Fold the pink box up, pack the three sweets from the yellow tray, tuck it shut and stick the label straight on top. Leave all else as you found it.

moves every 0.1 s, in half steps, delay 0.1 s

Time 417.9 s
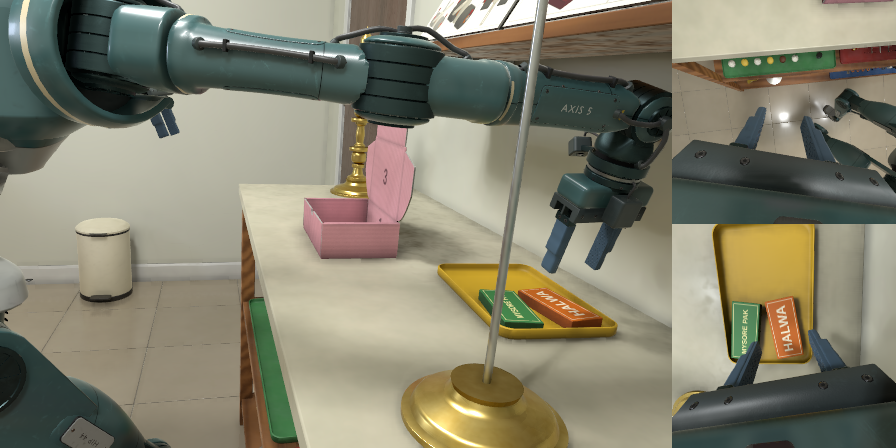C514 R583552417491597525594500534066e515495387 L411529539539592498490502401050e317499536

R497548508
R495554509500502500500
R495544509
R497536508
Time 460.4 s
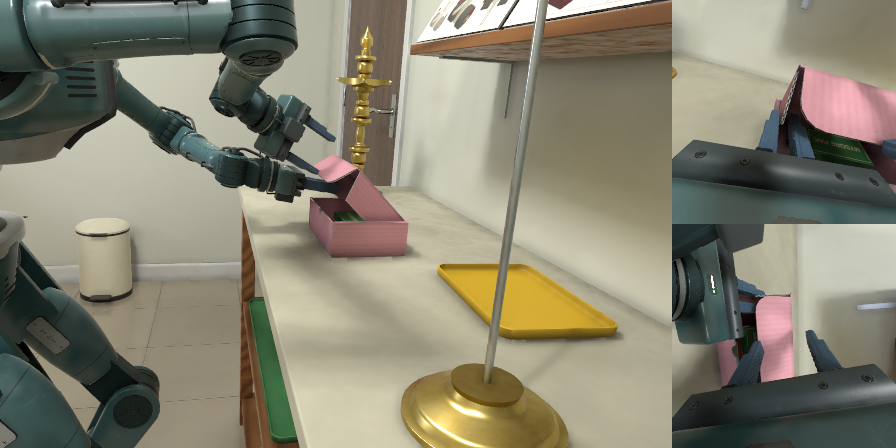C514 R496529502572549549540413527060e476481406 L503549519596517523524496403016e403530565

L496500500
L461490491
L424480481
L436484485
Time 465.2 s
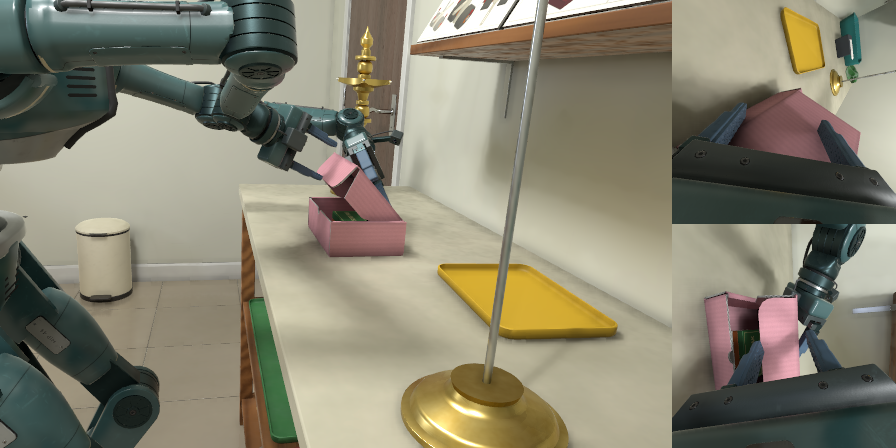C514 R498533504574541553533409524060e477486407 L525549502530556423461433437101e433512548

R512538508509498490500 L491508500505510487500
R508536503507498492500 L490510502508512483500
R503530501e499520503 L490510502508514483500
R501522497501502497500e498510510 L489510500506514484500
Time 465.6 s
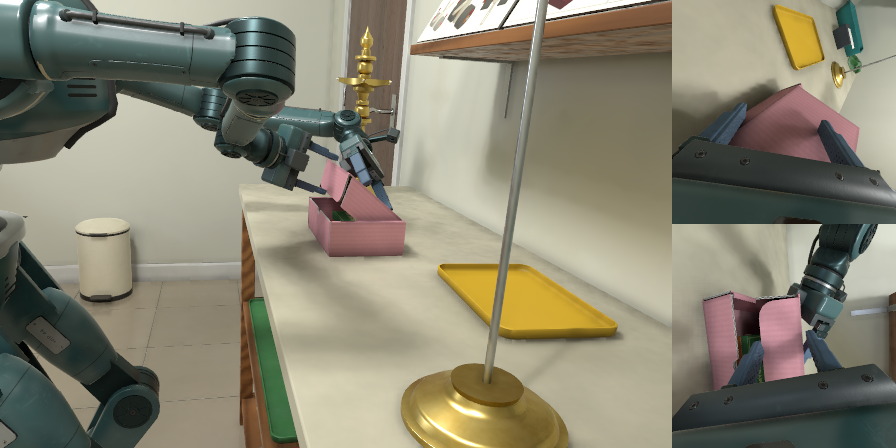C514 R499541505575535556528406520060e476493408 L523550503530556423449441438101e431514550

R499516498 L489510500507512486500
R499512498 L492510501507510486500
R497508499 L492510501507510486500
R492502497 L492510501506510489500
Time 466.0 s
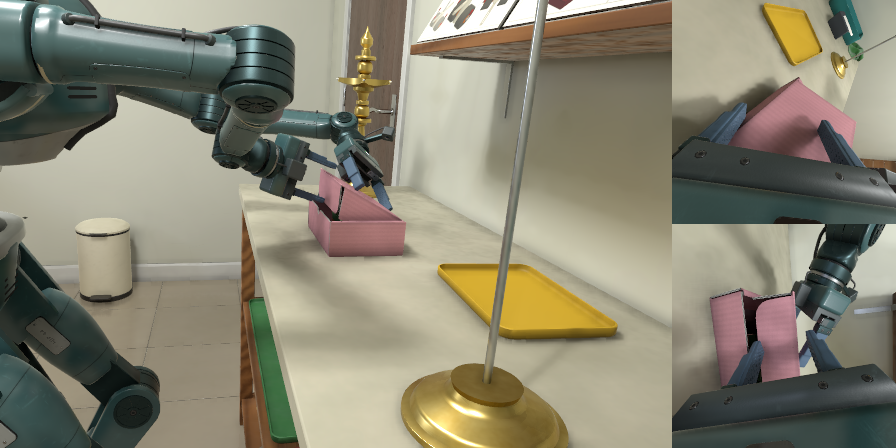C514 R498544505576534555528406520060e476494409 L522551503530555422438450440101e430516552

R489496496 L493510503505508491500
R490494498497500503500 L493510503507508490500
R493496499496500506500 L493512503506510489500
R496498500497500503500
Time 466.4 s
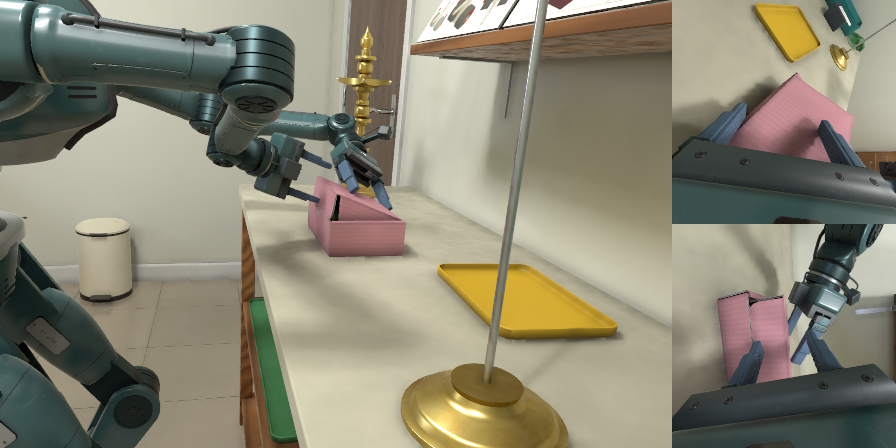C514 R496543504575537555530407521060e476493409 L520552503530555422430457443101e429517552

R497500499498500501500 L498508501504502498500
R500498500
hold
hold
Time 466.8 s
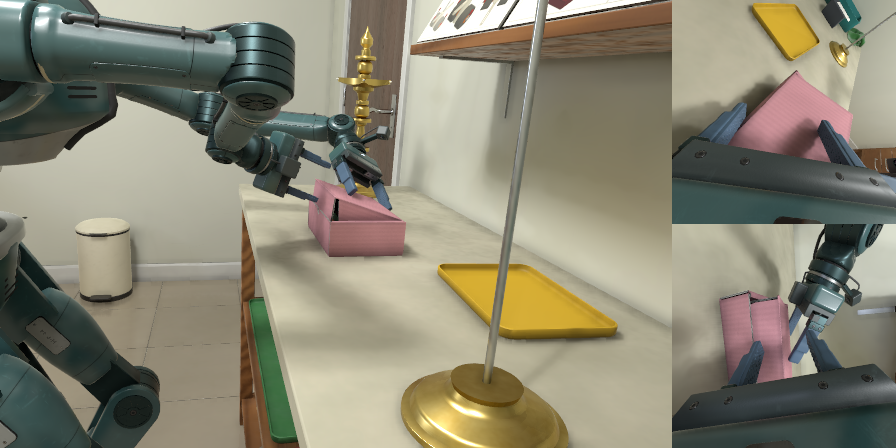C514 R496543504575537554530407522060e476493409 L520552503530555422430457443101e429517552

hold
hold
R503500501
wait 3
R491478471 L493512503507512486500
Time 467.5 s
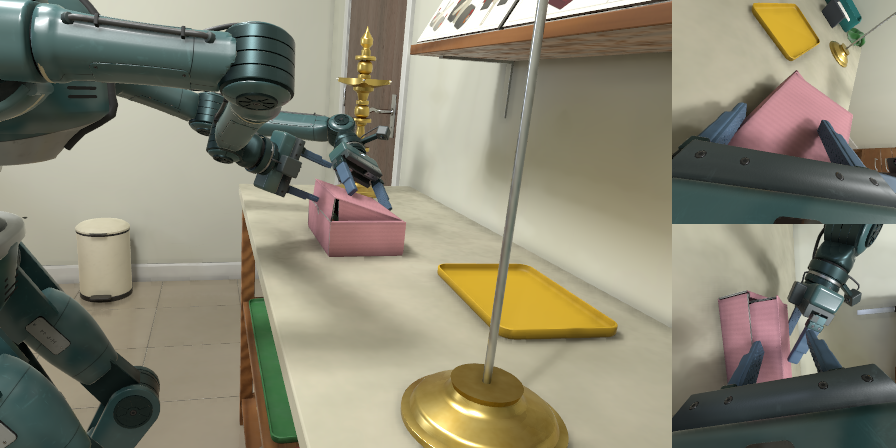C514 R496543504575537554530407522060e476493409 L520552503530555422430457443101e429517552

R485456443 L487518506514522472500e488504508
R496458427496504506500 L485520507514522467500e487506510
R513474422492508512500 L488518508513520470500
R527486418489510516500 L490518507512518477500
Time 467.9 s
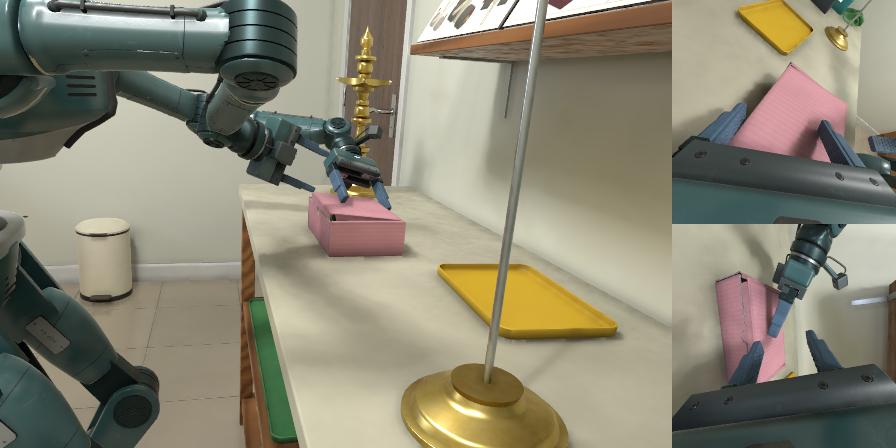C514 R495535490575542551535409523060e478485396 L518555504530555422415479452101e426518554

R532492415488510518500e493462426 L494516505508514483500
R531492414488512518500e489460426 L495512504505508491500
R529494419488512516500e487468431
R520498452491506510500e490482458 L499512503504500498500
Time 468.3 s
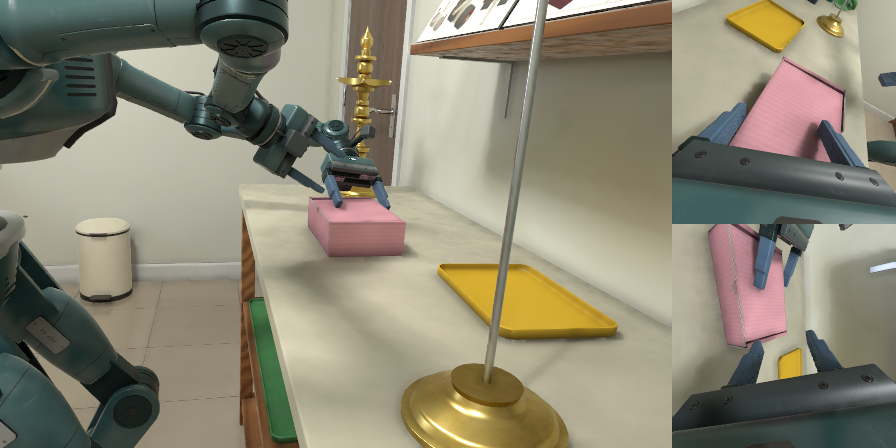C514 R502533471572555541548417527060e476478380 L517555505529555422411487457101e426519554

R507500486497502503500
R500500500
hold
R501500497 L502510504503498501500
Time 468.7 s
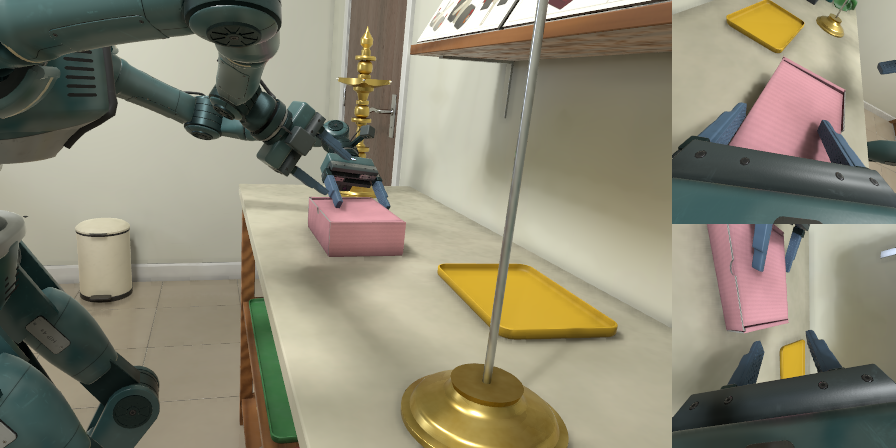C514 R502533469572557540550418528060e475477378 L517555505529555422411487457101e426519554

R498502481501494497500 L510494507499492512500
R494502463505488496500 L516472511496484520500
R491500451506486495500 L507442516495486518500
R489500450506484493500 L489432529499490512500
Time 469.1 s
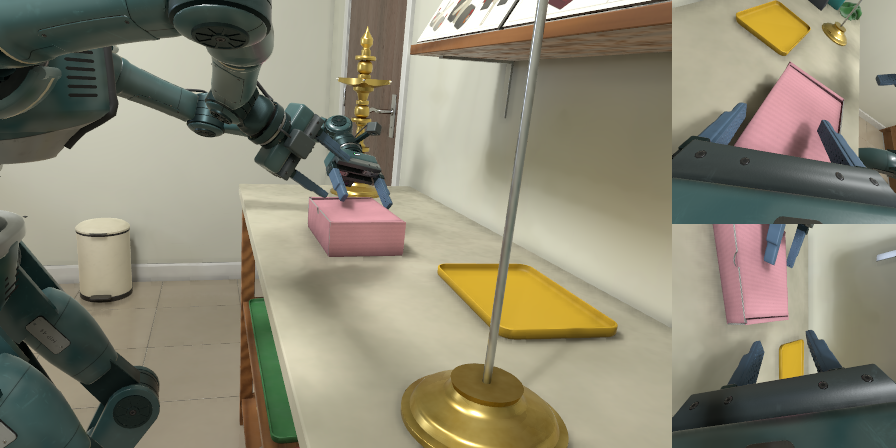C514 R501533462570554546546416529060e472479367 L519549507529556422416476451100e427516554

R490502454504484494500 L460442533508486507500
R492502458505486496500 L436456529518480507500e427464577
R489500457505486496500 L418466523526474508500e414454578
R489500455504486494500 L409474521530470508500e412448568
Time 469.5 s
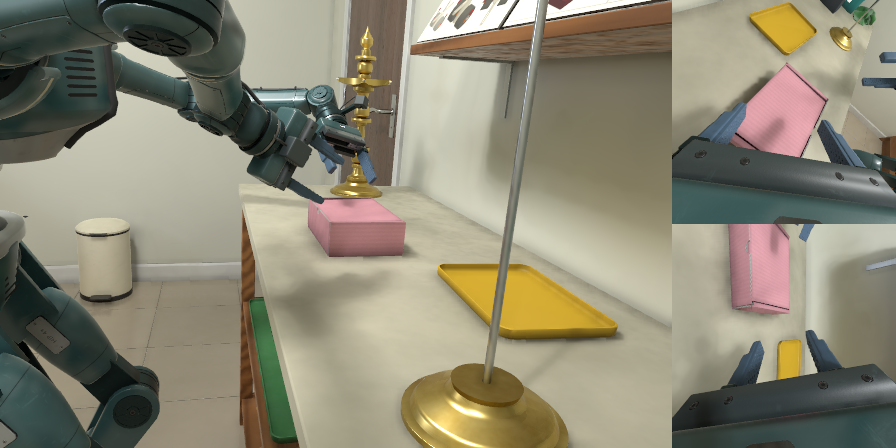C514 R499533453567549556539413531060e464482351 L507539513537566434426478436100e413508569

R490500454504486494500 L401478518533468509500
R490502454504486494500 L398476517534466511500
R490502452506486495500 L396476518534464511500
R490500452506486495500 L397474520534466511500
